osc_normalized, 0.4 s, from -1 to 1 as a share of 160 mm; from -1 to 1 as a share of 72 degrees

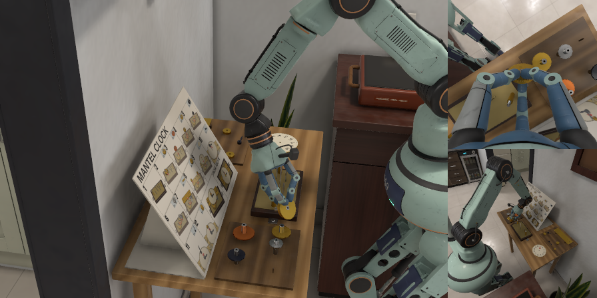R 378 127 883, -35 37 -86, 92 29 -25, 9, tips 0 -13 145, 8 1 144, -14 8 148. Base. Camera 597 1303 1816, -5 -83 -55, -100 6 0

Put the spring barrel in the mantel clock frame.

[-0.003, 0.004, 0.081, 0.000, 0.000, 0.000, 1.00, 0.000, 0.008, -0.011, -0.021, -0.006, -0.012, 0.006, -0.006, -0.013, 0.000, 0.000, 0.000]
